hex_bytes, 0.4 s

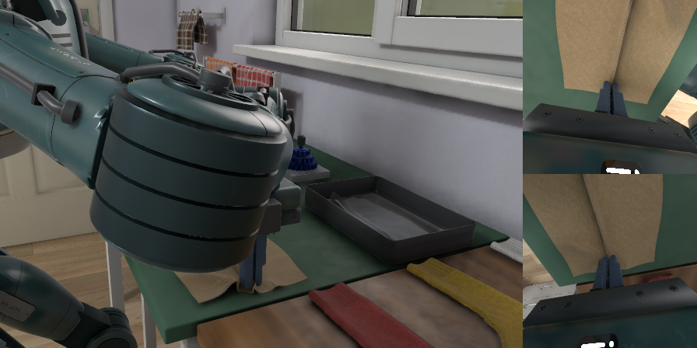R -3 313 522, 0 100 -2, 90 1 44, 2. L -70 313 651, 0 100 0, -90 0 -44, 3. Base. Camera 327, 1 32 95, 100 -3 0

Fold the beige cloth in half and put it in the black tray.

7FE8026DE800800800FFF8047FE6CF800800800FFF800800800
